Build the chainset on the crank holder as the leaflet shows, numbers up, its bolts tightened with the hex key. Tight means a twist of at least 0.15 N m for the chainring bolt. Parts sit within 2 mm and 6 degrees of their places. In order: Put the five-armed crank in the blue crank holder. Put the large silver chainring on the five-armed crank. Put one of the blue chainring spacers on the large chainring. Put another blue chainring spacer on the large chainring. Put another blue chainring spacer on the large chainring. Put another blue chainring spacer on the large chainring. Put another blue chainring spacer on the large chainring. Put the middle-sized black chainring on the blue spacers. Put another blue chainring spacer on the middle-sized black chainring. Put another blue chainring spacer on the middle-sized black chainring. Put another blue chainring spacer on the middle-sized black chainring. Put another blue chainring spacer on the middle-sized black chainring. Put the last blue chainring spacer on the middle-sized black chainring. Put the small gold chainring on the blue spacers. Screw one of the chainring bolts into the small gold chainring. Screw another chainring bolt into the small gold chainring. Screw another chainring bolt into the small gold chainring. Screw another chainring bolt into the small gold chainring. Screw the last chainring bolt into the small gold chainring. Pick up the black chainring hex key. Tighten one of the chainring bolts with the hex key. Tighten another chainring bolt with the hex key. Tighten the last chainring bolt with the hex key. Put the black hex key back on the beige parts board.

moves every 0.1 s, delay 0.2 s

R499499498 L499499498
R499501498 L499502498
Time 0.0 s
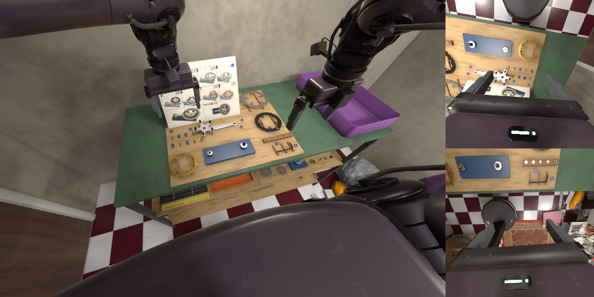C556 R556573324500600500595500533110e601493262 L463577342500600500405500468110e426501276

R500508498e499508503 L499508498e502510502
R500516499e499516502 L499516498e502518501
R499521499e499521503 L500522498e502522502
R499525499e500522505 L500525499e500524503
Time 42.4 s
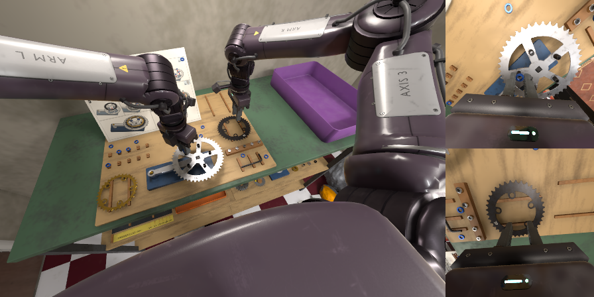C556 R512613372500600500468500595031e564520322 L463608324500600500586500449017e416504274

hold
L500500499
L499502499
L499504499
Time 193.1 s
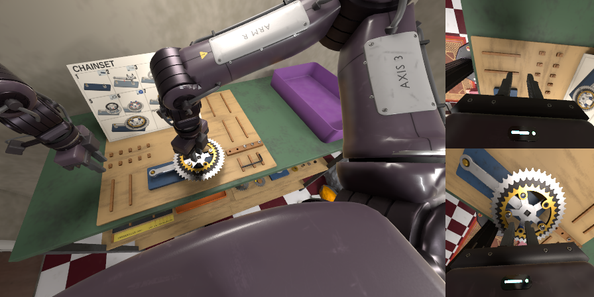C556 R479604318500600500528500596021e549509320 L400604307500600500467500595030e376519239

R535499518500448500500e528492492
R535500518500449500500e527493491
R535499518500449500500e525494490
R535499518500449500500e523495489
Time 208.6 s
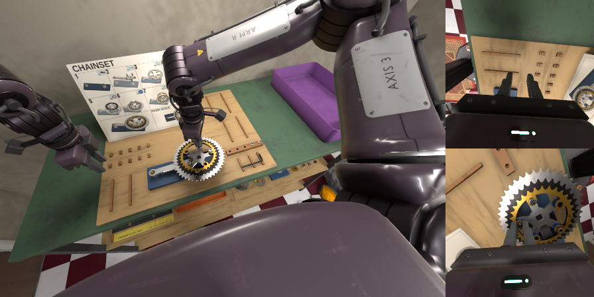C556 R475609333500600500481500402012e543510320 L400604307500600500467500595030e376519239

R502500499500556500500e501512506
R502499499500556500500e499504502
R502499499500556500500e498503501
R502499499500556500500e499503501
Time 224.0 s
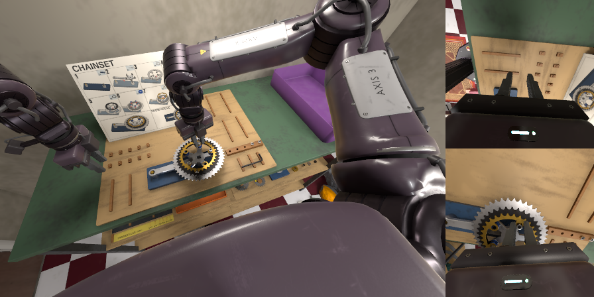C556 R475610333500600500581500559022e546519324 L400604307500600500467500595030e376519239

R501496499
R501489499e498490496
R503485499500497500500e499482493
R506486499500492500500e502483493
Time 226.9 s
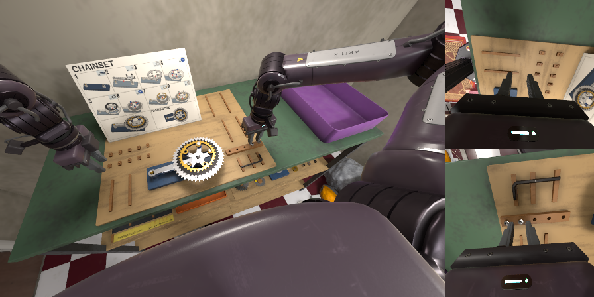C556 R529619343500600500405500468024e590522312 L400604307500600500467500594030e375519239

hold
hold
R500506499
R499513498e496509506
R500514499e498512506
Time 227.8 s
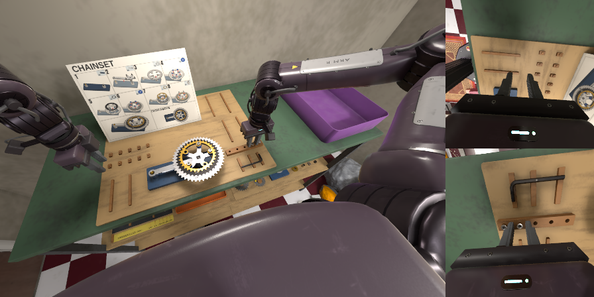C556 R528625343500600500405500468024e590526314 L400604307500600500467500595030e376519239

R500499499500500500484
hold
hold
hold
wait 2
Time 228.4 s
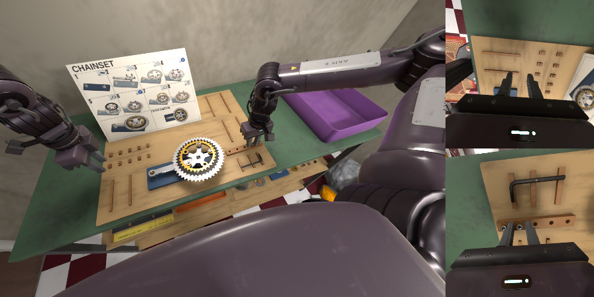C556 R528625343500600500405500468023e590527314 L400604307500600500467500594030e376519239

hold
hold
R501493499500500500490
R501484499
R500467499500499500500
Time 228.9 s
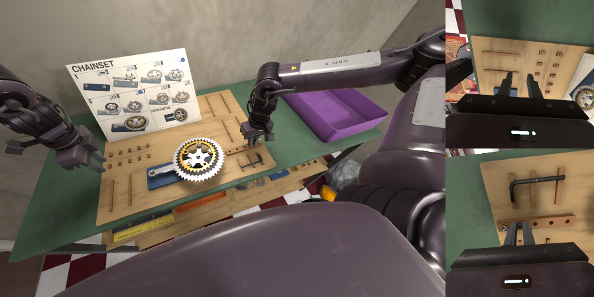C556 R528625343500600500405500468012e590527314 L400604307500600500467500594030e376519239

R498454498500496500500
R492457493500486500500
R484469488500473499500e488481500
R476483483500460499500e481482505
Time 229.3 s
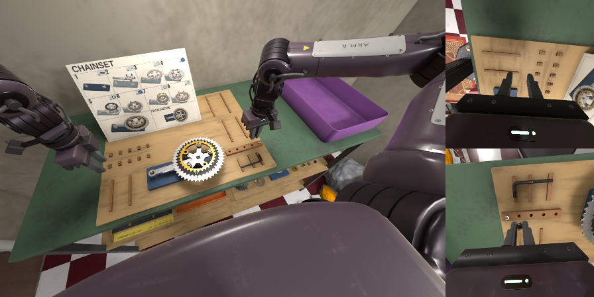C556 R527608342500600500409500458012e591521311 L400604307500600500467500595030e375519239

R471494480499451500500e478486508
R470499479499448501500e476488508
R470500478500447501500e475489508
R470499478500446501500e473489507
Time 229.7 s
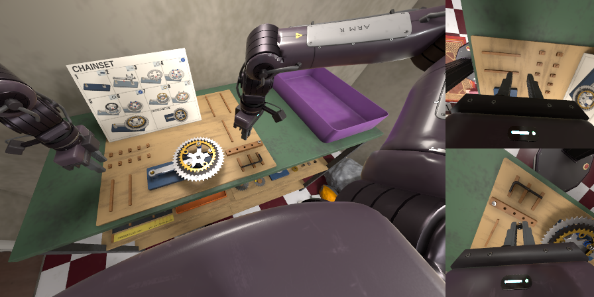C556 R516603335501600500449500414012e585515312 L400604308500600500467500595030e376519239

R470500477500446500500e470489507
R469499478500447500500e469489506
R469499479500447501500e468489504
R470500479500447501500e468489502
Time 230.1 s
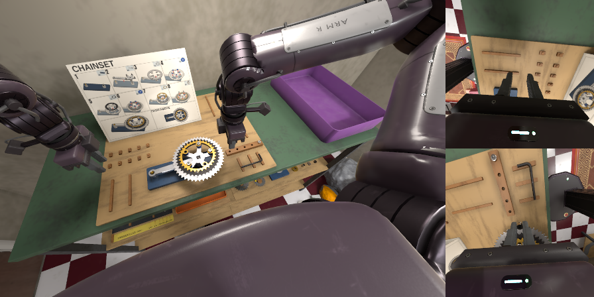C556 R502603326501600500530500405012e574510315 L400604307500600500467500594030e376519239

R471500478500447500500e467490500
R472503479499449500500e466492500
R474506481499454500500
R483506487500468501500
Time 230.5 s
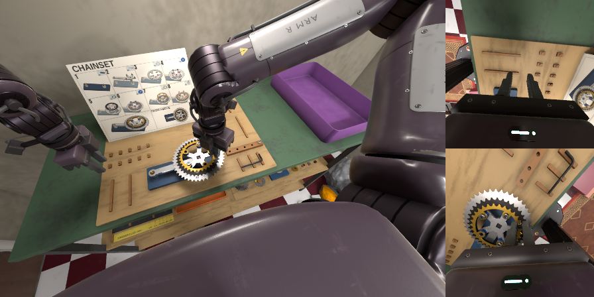C556 R487604316500600500594500466012e556503316 L400604307500600500467500594030e376519239

R492503493500483501500
R498500497500493500500
hold
hold
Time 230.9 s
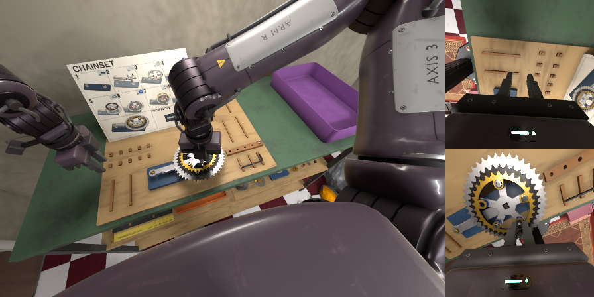C556 R482606312500600500600500498012e549503316 L400604307500600500467500594030e376519239

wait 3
R502500500
hold
R502500499
hold
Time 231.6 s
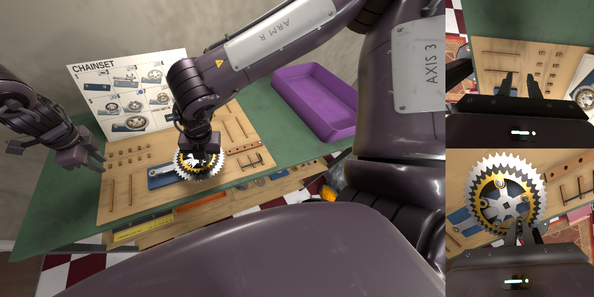C556 R482606312501600500600499498012e549503316 L400604307500600500467500594030e376519239

hold
R501499499500498501500
R501500499500492500500
R502502500500487500500
R501503500500491500500
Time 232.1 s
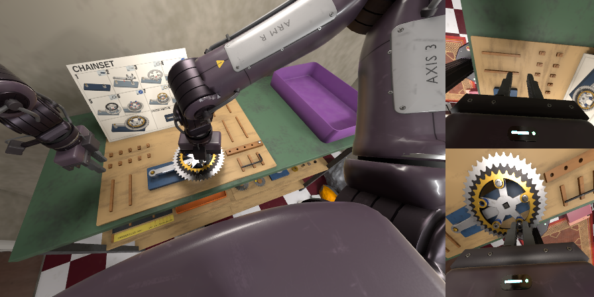C556 R482606312500600500600500501012e549503316 L400604307500600500467500595030e376519239

R501504499500497500500
R502505499
R502505499
hold
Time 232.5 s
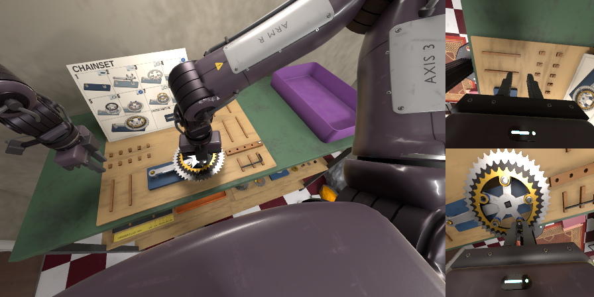C556 R482608312500600500599500512012e549503316 L400604307500600500467500594030e376519239

hold
hold
R501500499500524500506
R501500499500548500500
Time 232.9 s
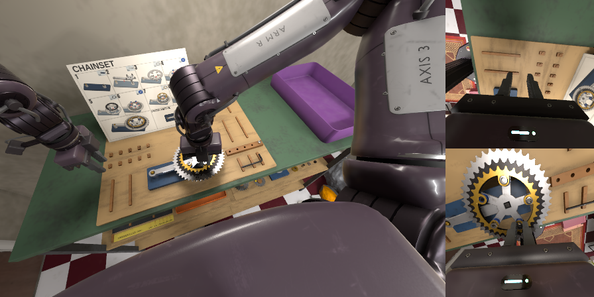C556 R482609312500600500599500512012e548503316 L400604307500600500467500594030e376519239

R501500500500556500500e502511506
R501500500500556500500
R501500500500556500500
R501500500500557500500
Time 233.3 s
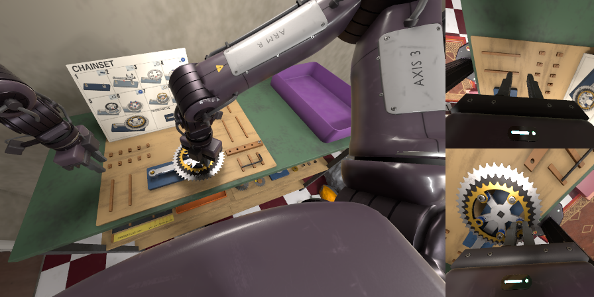C556 R482609312500600499584500446012e549506318 L400604307500600500467500594030e376519239

R501500500500557500500e501510506
R501500500500556500500
R501500500501556500500
R501500500501557500500e502510505
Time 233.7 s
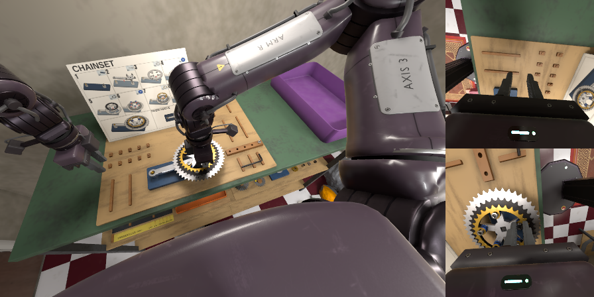C556 R482609312500600499502499400012e551513322 L400604308500600500467500595030e376519240

R501500500500556501500e500499499
R501500500500556500500
R501500500500556500500e498503501
R501500500500556500500e499497499
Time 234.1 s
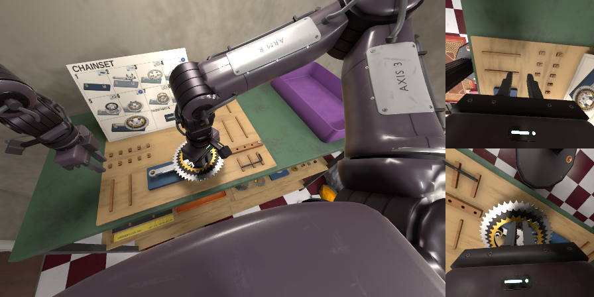C556 R482609312500600500432499427012e551514323 L400604308500600500467500594030e376519240

R501500500501557500500
R501500500501557500500e499502501
R501500500500556500500e499496498
R501500499500556500500
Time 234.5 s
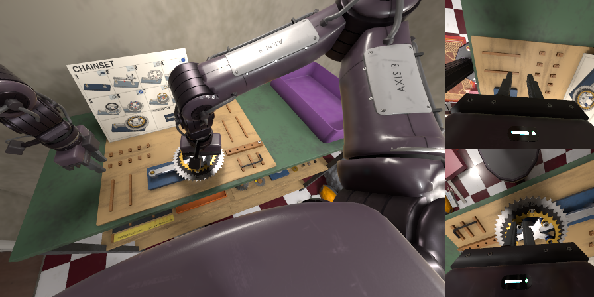C556 R482609312500600500400500505012e551515323 L400604308500600500467500594030e376519240

R501500499501556500500e499501501
R501500499500556500500e499496499
R501500499500557500500
R501500499500557500500e499502501
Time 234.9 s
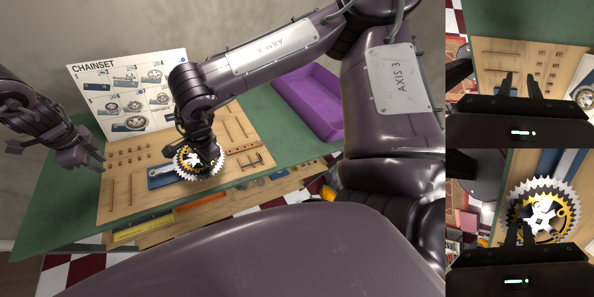C556 R482609312500600500439500580012e551515323 L400604308500600500467500595030e376519239

R501500499500556501500e499497498
R501500499500556500500
R501500499500556500500e500508504
R501500499500552500510
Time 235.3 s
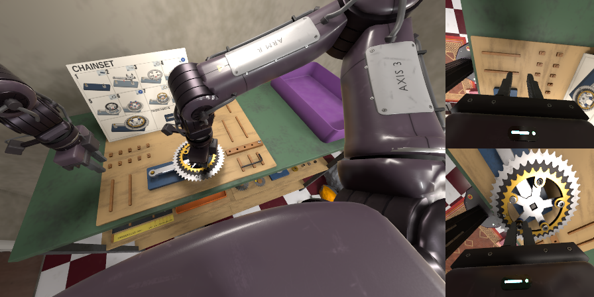C556 R482609312500600500522500598012e551514322 L400604307500600500467500594030e376519239

R501500499500532500507
R501500499500511500500
hold
hold
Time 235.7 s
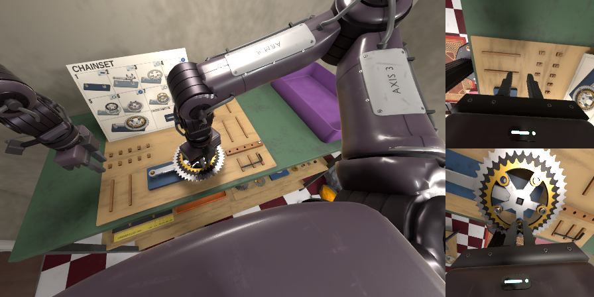C556 R482609312501600500574500567012e551517324 L400604307500600500467500594030e376519239

hold
R502500500500496501500
R502499500500476501500
R501499499500454500500e497490496
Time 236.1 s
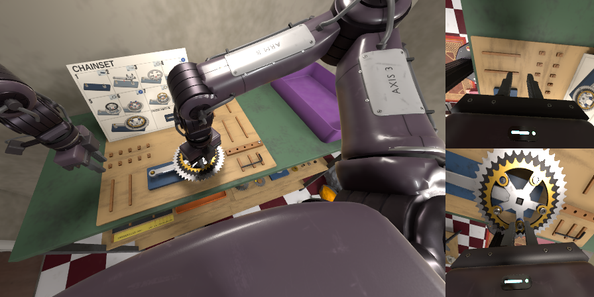C556 R482609312501600500574500567019e551518324 L400604307500600500467500594030e376519239

R501499499501445500500
R501499499501444500500
R501500499500444500500e497490495
R501500500500443500500
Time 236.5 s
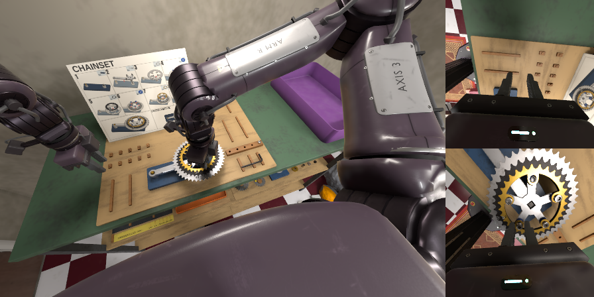C556 R482609312500600501504499600019e551514322 L400604307500600500467500594030e376519239

R501499499500444500500
R501499499500444500500e497489494
R501499500500444500500
R501499499500444500500e497489493
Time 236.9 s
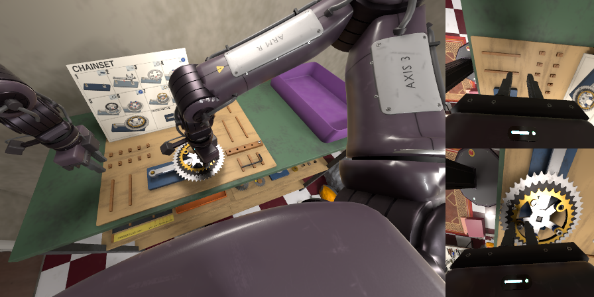C556 R482609312500600500434500575019e550510320 L400604307500600500467500594030e376519239

R501500499500443500500
R501500499500443501500e496489493
R501499499500444501500
R502499499500444500500
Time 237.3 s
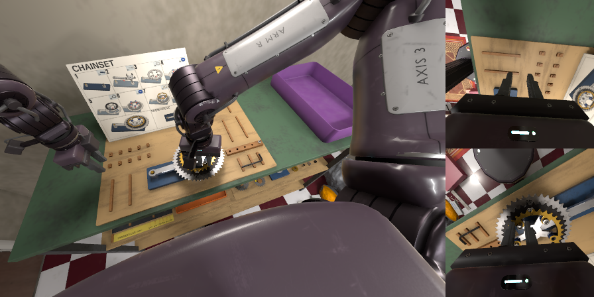C556 R482609312500600500400500497019e549505317 L400604307500600500467500594030e376519239

R502500499500444500500e494490491
R501499500500444500500
R501499500500444500500
R501499499500444501500e494489491
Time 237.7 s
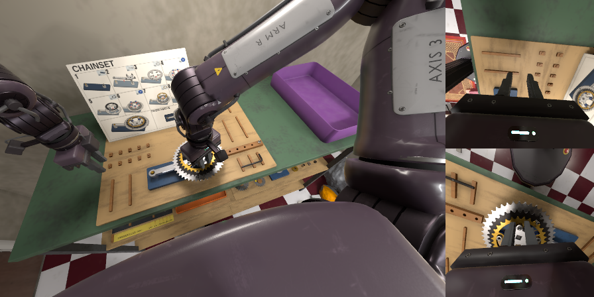C556 R482609312500600500438500422019e547500313 L400604307500600500467500594030e376519239

R501499499500444501500
R501499500500443500500
R502500500500443500500e491490489
R501500499500444500500e496496495
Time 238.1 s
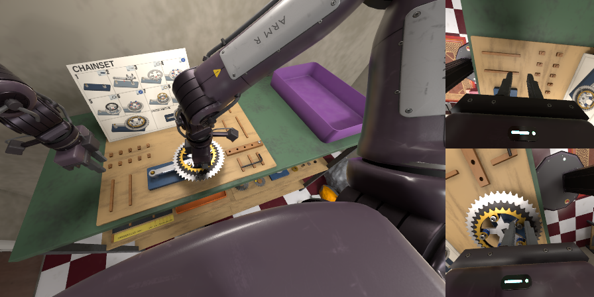C556 R482609312500600500520500402019e544495309 L400604308500600500467500594030e376519239

R501499499500444500500
R502499500500444500500e499501501
R502499500500444500500
R501500499500448500490
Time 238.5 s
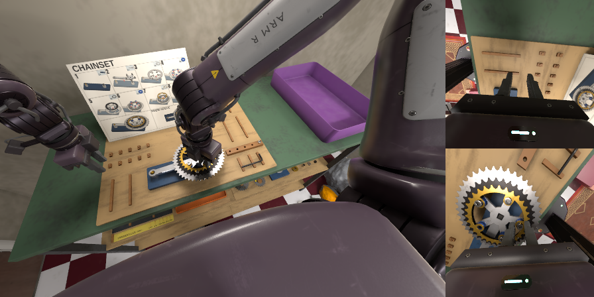C556 R482609312500600500588499453019e542491306 L400604307500600500467500595030e376519239

R501500499500468500500
hold
hold
R502499500500500500500
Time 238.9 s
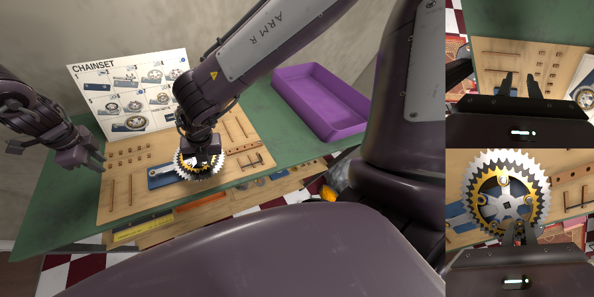C556 R482609312501600500599499512016e541490304 L400604308500600500467500594030e376519240

hold
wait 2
R501499500500524501500
R501499500500549500500
R501499500500556500500
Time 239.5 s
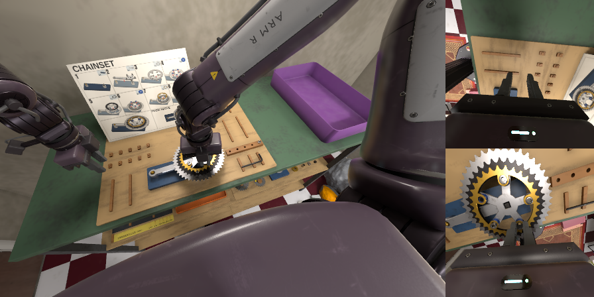C556 R482609312501600500599499512013e541490304 L400604308500600500467500594030e376519240

R501500499500556500500
R501500499501556500500e505511511
R501499500501556500500
R501499499500556500500
